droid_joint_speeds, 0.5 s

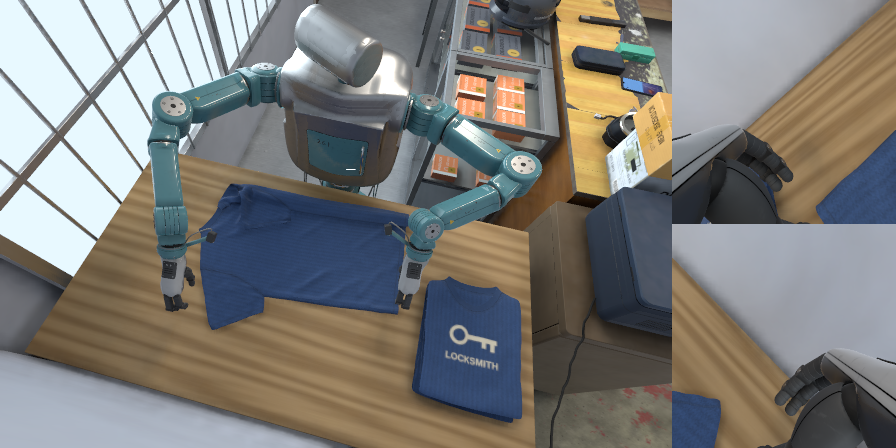R joints 118 35 -121 68 90 -41 35, 709 -268 138, 3 1 -100, 100 7 3, 44, tips 15 17 125, 21 76 125, 4 76 125. L joints 110 62 -103 116 57 -66 68, 549 284 114, 0 0 -100, -100 -9 0, 44, tips 15 -17 124, 21 -76 126, 4 -77 125. Torso joints 228. Base. Camera 906 148 1045, -48 -8 -87, -24 97 4

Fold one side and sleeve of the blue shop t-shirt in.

[-0.26, -0.27, 0.08, -0.36, 0.05, 0.05, -0.10, 0.72, 0.000, 0.018, -0.003, 0.000, -0.013, 0.000, 0.000, -0.008, 0.000, -0.17, -0.13, -0.02, -0.21, -0.11, 0.14, 0.04, 0.70, 0.000, -0.002, 0.000, 0.000, 0.006, 0.000, 0.000, 0.003, 0.000, 0.000, 0.000, 0.000, 0.000]
